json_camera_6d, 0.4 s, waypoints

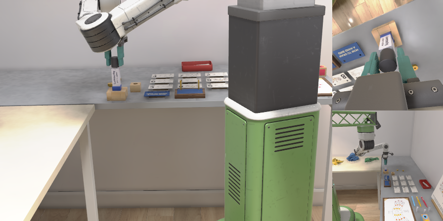R -190 -179 1680, 4 95 32, -97 -4 24, 37. Base. Camera 509, -4 -94 -33
{"arm": {"position": [-0.190, -0.179, 1.680], "rotation": [-0.236, 0.322, -0.917, -0.971, -0.043, 0.235], "gripper": 0.037}, "base": [0.000, 0.000, 0.000]}

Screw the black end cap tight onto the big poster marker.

{"arm": {"position": [-0.190, -0.179, 1.680], "rotation": [-0.216, 0.322, -0.922, -0.976, -0.036, 0.216], "gripper": 0.000}, "base": [0.000, 0.000, 0.000]}
